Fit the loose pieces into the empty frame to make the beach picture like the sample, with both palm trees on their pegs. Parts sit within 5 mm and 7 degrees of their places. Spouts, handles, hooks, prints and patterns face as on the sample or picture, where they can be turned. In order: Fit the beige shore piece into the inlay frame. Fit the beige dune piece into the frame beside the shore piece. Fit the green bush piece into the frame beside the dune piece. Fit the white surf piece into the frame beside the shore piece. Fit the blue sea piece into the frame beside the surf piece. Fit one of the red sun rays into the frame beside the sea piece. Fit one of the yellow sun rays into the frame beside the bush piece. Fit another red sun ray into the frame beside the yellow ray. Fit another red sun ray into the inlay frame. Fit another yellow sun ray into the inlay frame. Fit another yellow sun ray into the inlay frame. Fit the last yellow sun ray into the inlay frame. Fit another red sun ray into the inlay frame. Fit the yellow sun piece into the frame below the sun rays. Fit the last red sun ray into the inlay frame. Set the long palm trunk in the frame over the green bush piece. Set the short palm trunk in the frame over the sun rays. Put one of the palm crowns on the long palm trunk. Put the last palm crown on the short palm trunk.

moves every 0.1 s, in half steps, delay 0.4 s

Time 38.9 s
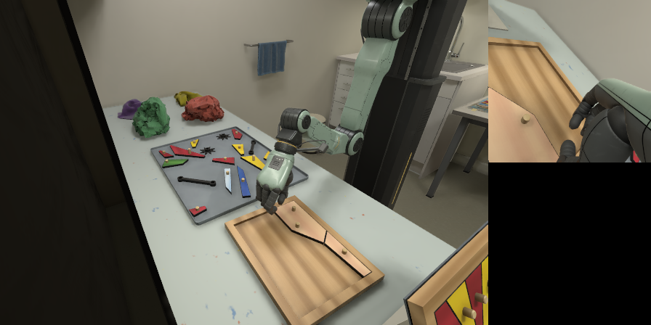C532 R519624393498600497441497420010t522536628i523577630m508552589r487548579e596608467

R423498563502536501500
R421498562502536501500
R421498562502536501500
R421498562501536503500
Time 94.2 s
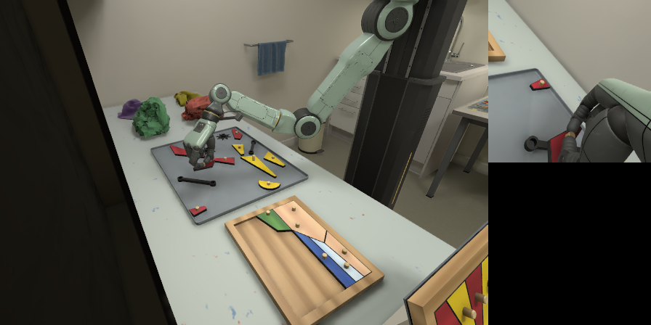C532 R462620441497600495444494417000t522542628i525567631m508554575r487552567e557594476

R504500495
hold
hold
Ri502492495
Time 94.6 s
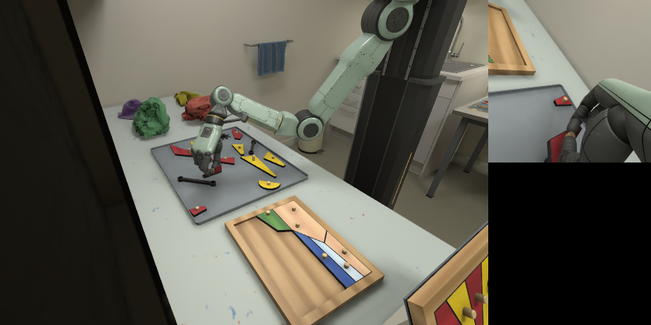C532 R469620433498600495459495409000t522542628i525567631m508554575r487552567e558595474

R498502499
Re501492498
Re504486500
Re506480501
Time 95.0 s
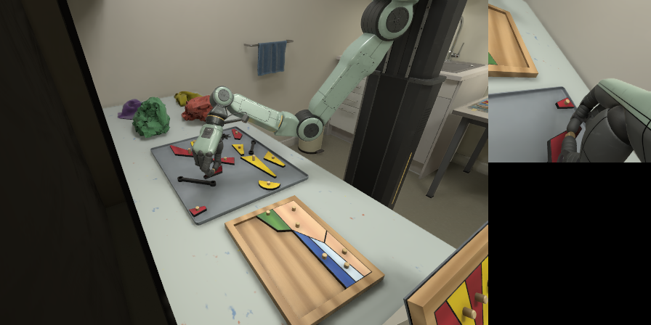C532 R470620432498600494461494408000t522542628i525567631m508554575r487552567e558595474

Re508476501
Re509472499
Re511470500
Re511468500
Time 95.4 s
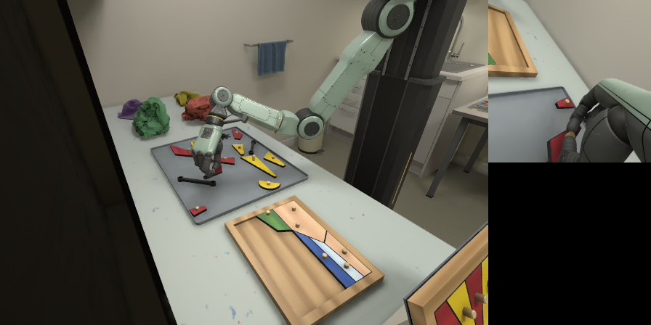C532 R470620432499600494461494408000t523542628i525567630m508554575r487552567e558593474

Re509466499
Re508464501
Re508466501
Re506468501
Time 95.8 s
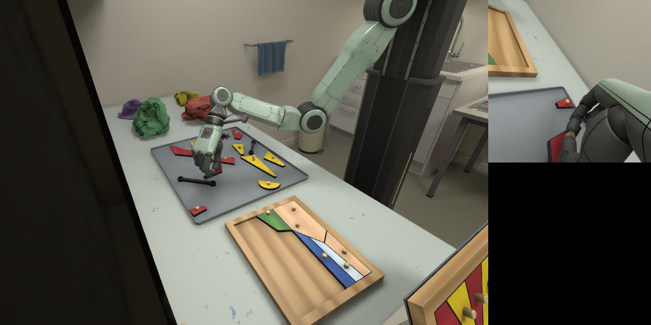C532 R470620432499600494461494408000t523542628i525567630m508554575r487552567e560587474

Re504472500
Re504476500
R502498501e504482500
Re503486499
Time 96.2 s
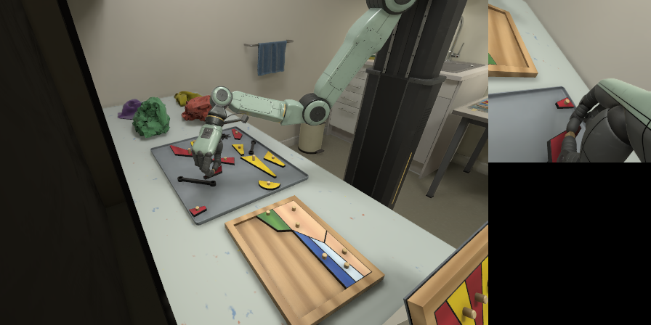C532 R470620432499600494461494408000t523542628i525567630m508554575r487552567e562579474

hold
hold
R501500498
R509496489502494501500
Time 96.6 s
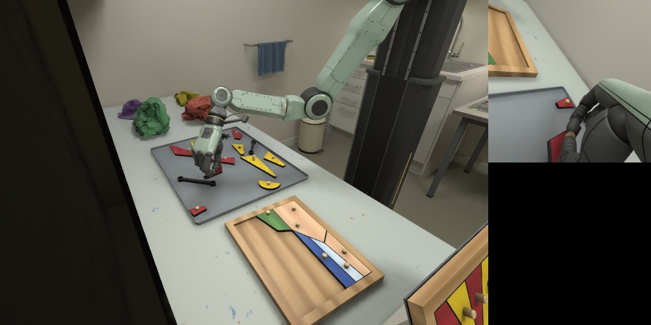C532 R470620432499600494461494408000t523542628i525567630m508554575r487552567e563574474

R521496476502486501500
R535496463500476500500
R546494452500468500500
R561494439500460500500
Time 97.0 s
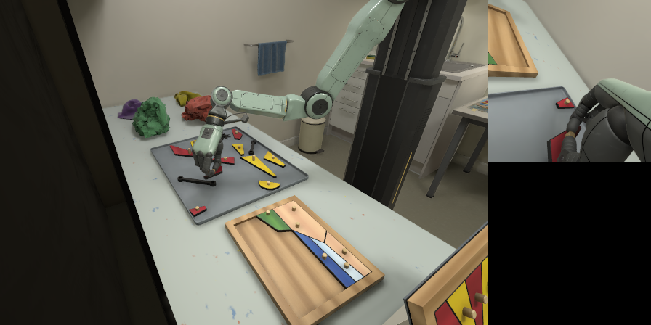C532 R470620432499600494461494408000t523542628i525567630m508554575r487552567e563573474

R572496428498452499500
R577498420498446499500
R581500417498444499500
R582502413498444499500
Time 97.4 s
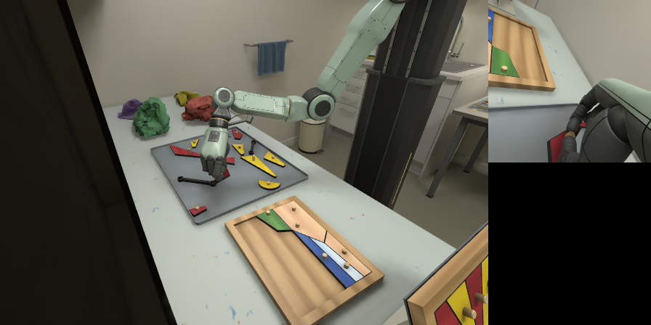C532 R479619423499600495481495402000t523542628i525567630m508554575r487552567e564573472

R582502413498444499500
R584504414498442499500
R584508414499442497500
R579510416499446497500
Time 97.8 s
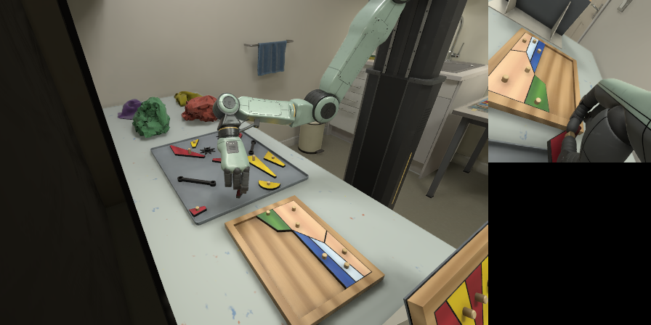C532 R497619405501600494522494403000t523542628i525567630m508554575r487552567e565573465

R574510423498450499500
R562508435498458499500
R551508446501466498500
R539510460501474498500
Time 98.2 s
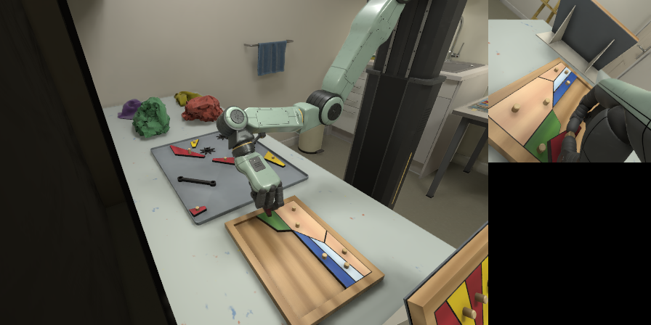C532 R516621386503600495562494422000t523542628i525567630m508554575r487552567e565571454

R527512472498480499500
R516516483498488499500
R510520491500494500500
R505520498
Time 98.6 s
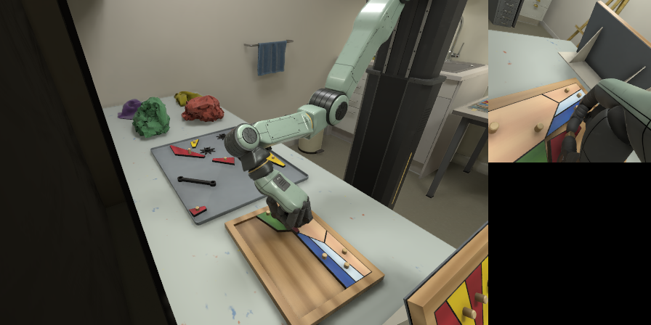C532 R529623372505600496583494444000t523542628i525567630m508554575r487552567e564566442

R500518500
R498514499
R498508499
hold
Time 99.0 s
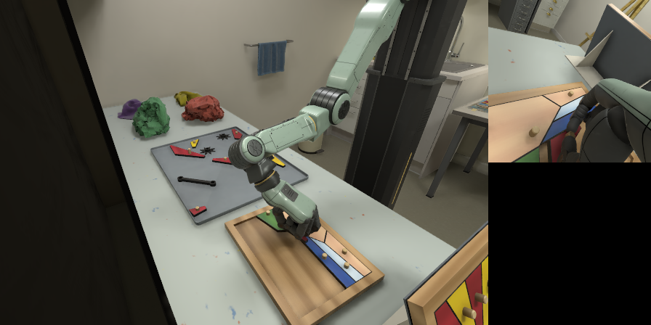C532 R532627369506600497587493452000t523542628i525567630m508554575r487552567e564563438

R499500502
hold
hold
R500500500
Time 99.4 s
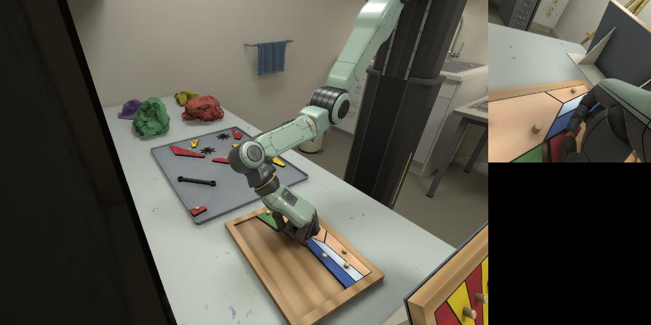C532 R532630368506600497587493451000t523542628i525567630m508554575r487552567e563563437

R501504498497500503500
R503508499496498505500
R502508501497498503500
R500508500
R499510502
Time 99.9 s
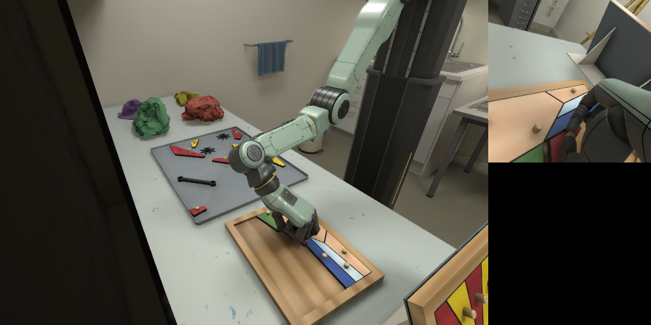C532 R532630369506600496587493451000t523542628i525567630m508554575r487552567e563563437

R500508500
R501506503
R503504503
R503504503
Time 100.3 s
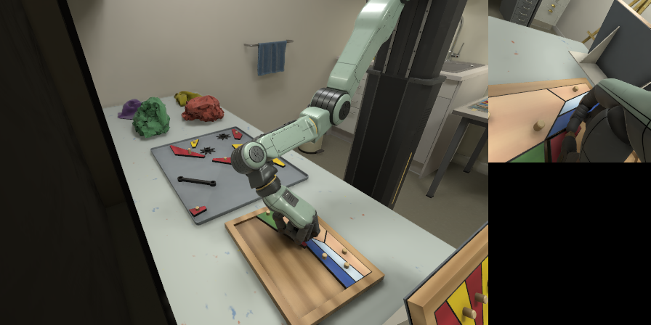C532 R532632368504600494588494452000t523542628i525567630m508554575r487552567e564564438

hold
R500502500
hold
hold
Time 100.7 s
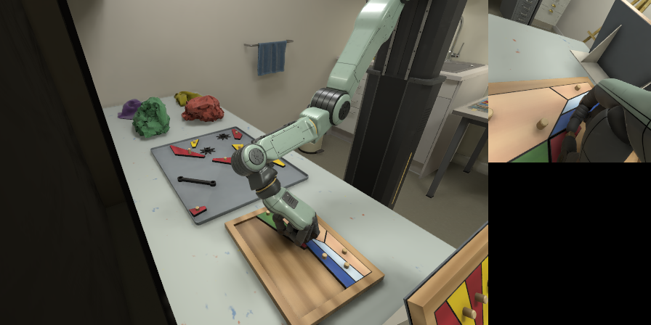C532 R532633369504600494588494452000t523542628i525567630m508554575r487552567e565564438

hold
R500498500t501504499i500496498
R500496500t500500499i500499500
Rt500499500i500501500
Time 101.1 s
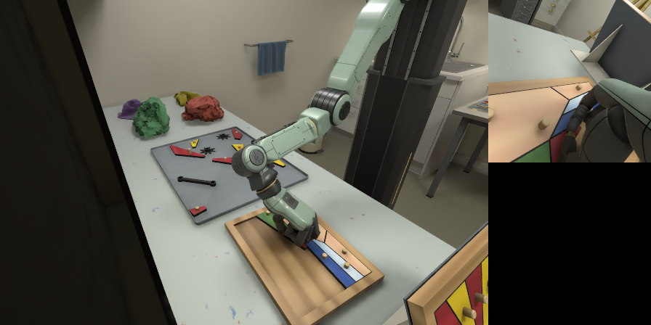C532 R533634369504600494588494452000t523542628i525567630m508554575r487552567e565564438

hold
Rt500499500i500501500
Ri500501500
R500498500t500495500i500505500m500500501r500500501
